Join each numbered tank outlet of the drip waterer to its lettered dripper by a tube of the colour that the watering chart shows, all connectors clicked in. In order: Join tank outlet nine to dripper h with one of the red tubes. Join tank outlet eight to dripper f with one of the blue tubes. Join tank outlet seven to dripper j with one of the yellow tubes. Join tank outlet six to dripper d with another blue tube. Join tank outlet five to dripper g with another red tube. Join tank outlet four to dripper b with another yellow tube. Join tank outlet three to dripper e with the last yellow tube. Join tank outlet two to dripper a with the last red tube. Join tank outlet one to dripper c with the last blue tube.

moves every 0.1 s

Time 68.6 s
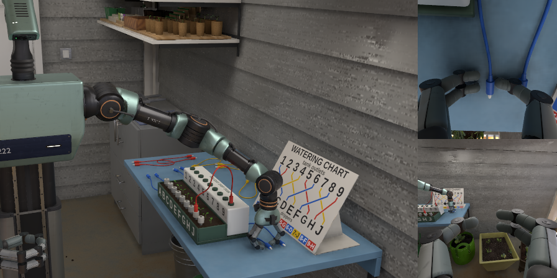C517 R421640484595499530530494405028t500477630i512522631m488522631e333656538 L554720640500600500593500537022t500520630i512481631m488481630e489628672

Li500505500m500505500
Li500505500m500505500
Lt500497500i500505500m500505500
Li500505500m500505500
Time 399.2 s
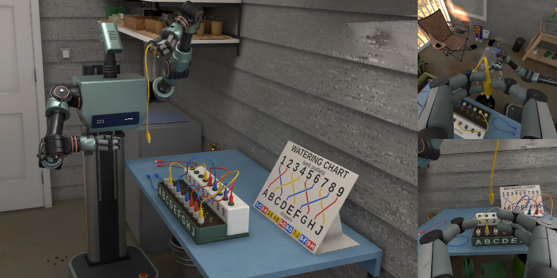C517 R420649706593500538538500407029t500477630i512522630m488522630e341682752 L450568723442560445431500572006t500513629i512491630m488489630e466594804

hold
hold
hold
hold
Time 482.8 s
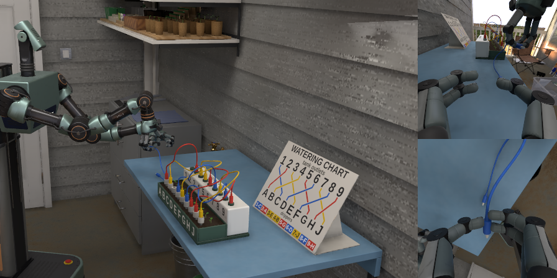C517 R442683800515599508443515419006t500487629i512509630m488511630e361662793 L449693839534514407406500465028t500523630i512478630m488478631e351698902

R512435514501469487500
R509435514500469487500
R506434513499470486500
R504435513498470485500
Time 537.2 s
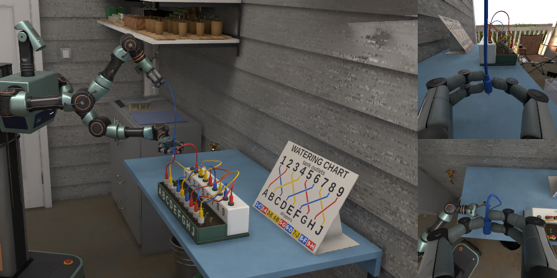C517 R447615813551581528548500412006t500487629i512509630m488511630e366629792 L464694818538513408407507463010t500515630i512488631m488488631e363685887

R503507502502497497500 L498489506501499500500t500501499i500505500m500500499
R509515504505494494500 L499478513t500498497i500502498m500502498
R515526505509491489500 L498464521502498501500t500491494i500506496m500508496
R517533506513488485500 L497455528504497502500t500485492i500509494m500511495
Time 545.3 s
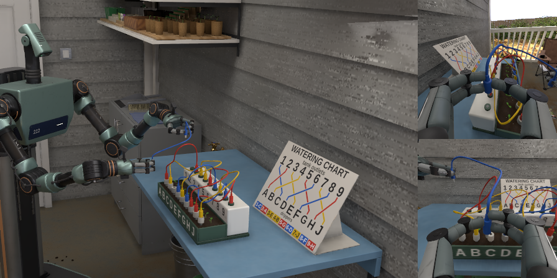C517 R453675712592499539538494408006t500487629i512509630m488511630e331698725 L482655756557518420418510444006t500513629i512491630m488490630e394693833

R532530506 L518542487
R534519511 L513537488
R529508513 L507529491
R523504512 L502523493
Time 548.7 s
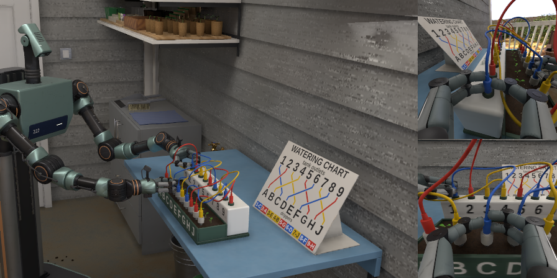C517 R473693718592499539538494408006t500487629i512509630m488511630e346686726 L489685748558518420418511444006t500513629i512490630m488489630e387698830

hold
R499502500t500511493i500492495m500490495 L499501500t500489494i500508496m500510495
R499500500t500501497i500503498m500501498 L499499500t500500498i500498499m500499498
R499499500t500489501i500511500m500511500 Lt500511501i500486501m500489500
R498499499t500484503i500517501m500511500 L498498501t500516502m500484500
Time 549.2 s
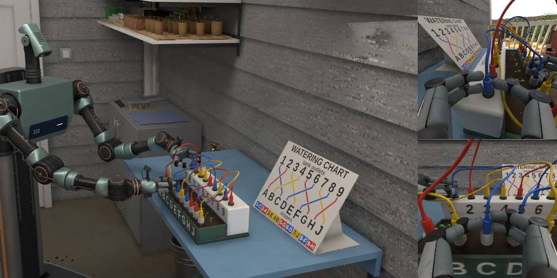C517 R473693718592499538538494408013t500483628i512515629m488512628e345686726 L489686748557518420418511444018t500519629i512483630m488484630e387698830

R494499497t500484502i500516501m500515501 L496494504t500515503i500485501m500485501
R489497496t500485503m500519503 L494488507t500508501
R485496495t500488502m500520502 L494481508i500495500m500497500
R479496492t500498501m500508501 L493474508500501500500m500499500
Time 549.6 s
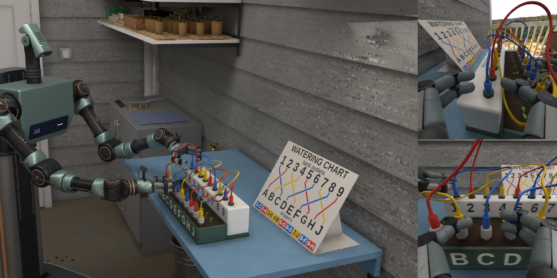C517 R468693716592500539538494408046t500466631i512528630m488532630e342690726 L487680751557518420418511444041t500530631i512472631m488472631e387698832

R470494488t500503499m500499500 L488464509501502501500t500499499
R462493485t500505498 L481460512502504503500
R456491485499498502500m500496500 L468468514506509507500
R456488489497495505500 L460480517510513510500
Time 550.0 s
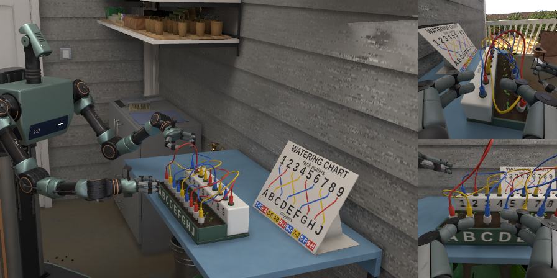C517 R453690710592502540540494408041t500471629i512528630m488529631e331698724 L477667756549527417413508452040t500529630i512472631m488472631e390697835

R469485501493492512500 L465487523515516511500
R485486510489490520500 L477489528518516510500
R494487507488493526500 L492488534520515510500
R493489498488499528500 L500486538519514510500
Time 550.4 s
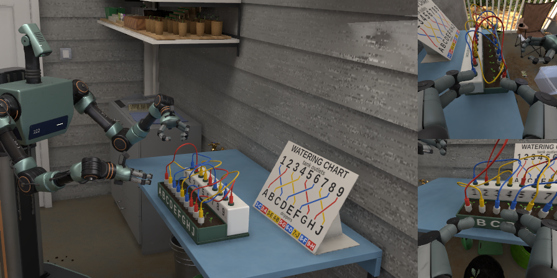C517 R446686712582534546550496414040t500471629i512528630m488528631e331696720 L470663768526553419404505472040t500529630i512472631m488472631e401689843

R489491488489505526500 L499485533514511509500
R486490483491509523500 L494487525510507507500
R487491484494510518500 L494493513505504504500
R491492488496508512500 L497497504
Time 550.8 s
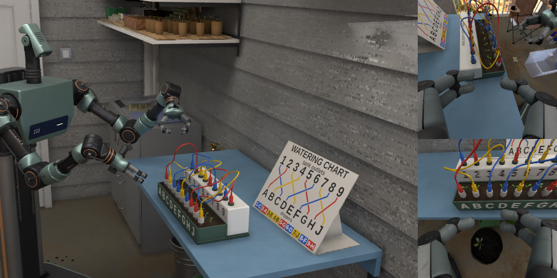C517 R441683706572561532540500409040t500471629i512528630m488528631e338690719 L468660777514564424402500482040t500529630i512472631m488472631e410679847

R495495493498504506500
R498498497499501502500
hold
hold
R498499501500500500500
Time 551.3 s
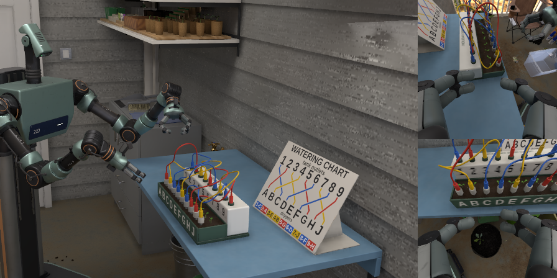C517 R440683704571564530538500408040t500471629i512528630m488528631e340689718 L468660777514564424402500482040t500529630i512472631m488472631e410679847

hold
hold
L499500500
hold
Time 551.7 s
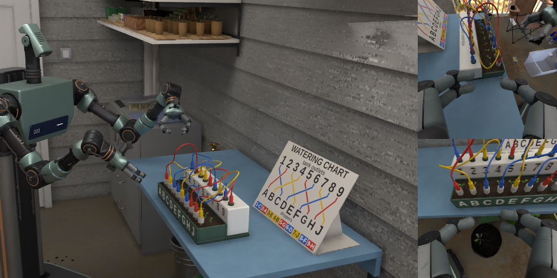C517 R440683705571564530538500408040t500471629i512528630m488528631e340689718 L469660777514564424402500482040t500529630i512472631m488472631e410679847

hold
hold
hold
hold
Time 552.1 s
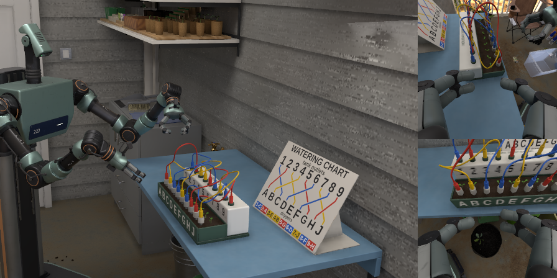C517 R440683705571564530538500408040t500471629i512528630m488528631e340689718 L469660777514564424402500482040t500529630i512472631m488472631e410679847

hold
hold
R499499500
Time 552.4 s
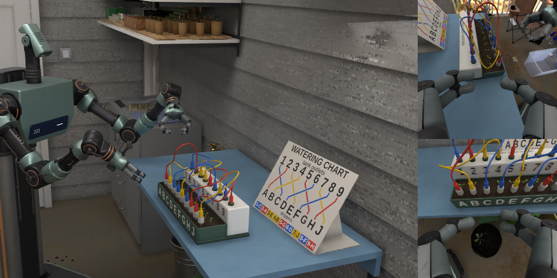C517 R440683705571564530538500408040t500471629i512528630m488528631e340689718 L469660777514564424402500482040t500529630i512472631m488472631e410679847

done
